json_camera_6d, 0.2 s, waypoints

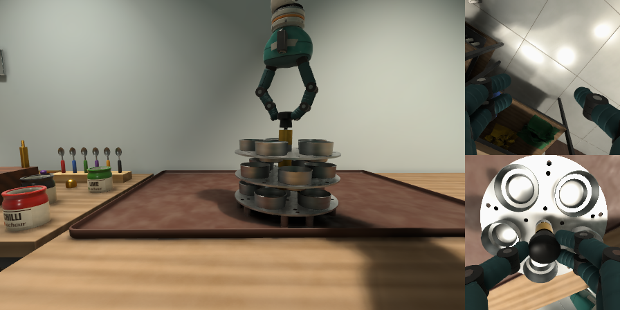R 103 -83 411, 1 99 14, 89 6 -46, 25, tips 0 -21 145, 12 21 146, -12 21 146. L -509 -5 -98, 0 99 12, -85 7 -53, 66, tips 0 42 145, 12 -41 147, -12 -40 147. Base. Head -46 7. Camera 160, 0 -99 -12
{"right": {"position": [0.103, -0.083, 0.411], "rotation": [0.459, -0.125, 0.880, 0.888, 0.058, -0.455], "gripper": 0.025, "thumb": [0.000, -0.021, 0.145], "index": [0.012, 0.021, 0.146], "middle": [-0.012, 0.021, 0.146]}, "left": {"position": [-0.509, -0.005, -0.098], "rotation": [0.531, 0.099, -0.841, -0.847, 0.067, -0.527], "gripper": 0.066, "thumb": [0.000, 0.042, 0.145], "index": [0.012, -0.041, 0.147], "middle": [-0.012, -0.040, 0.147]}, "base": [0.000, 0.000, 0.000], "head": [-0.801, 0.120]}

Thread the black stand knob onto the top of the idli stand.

{"right": {"position": [0.103, -0.082, 0.410], "rotation": [0.764, -0.091, 0.639, 0.645, 0.102, -0.757], "gripper": 0.010, "thumb": [0.000, -0.006, 0.140], "index": [0.012, 0.011, 0.143], "middle": [-0.012, 0.011, 0.143]}, "left": {"position": [-0.508, -0.005, -0.098], "rotation": [0.531, 0.100, -0.841, -0.847, 0.067, -0.527], "gripper": 0.067, "thumb": [0.000, 0.043, 0.145], "index": [0.012, -0.040, 0.146], "middle": [-0.012, -0.041, 0.147]}, "base": [0.000, 0.000, 0.000], "head": [-0.798, 0.120]}
